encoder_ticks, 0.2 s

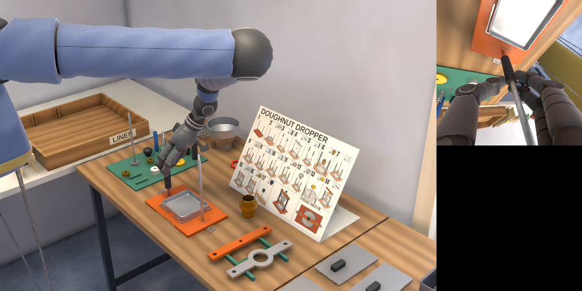R joints 85 36 -115 100 -54 22 -45, 616 -89 120, -39 36 -85, -89 -38 25, 8, tips 0 -17 177, 15 19 179, -15 8 176. Torso joints 889. Base. Camera -269 -1366 1036, 58 66 -48, 74 -67 -3
3016,2452,736,3187,1434,2295,1539,8,0,-17,177,15,19,179,-15,8,176,889,0,0,2048

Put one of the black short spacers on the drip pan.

2996,2446,732,3170,1445,2282,1527,0,0,-9,174,15,5,174,-15,7,175,889,0,0,2048
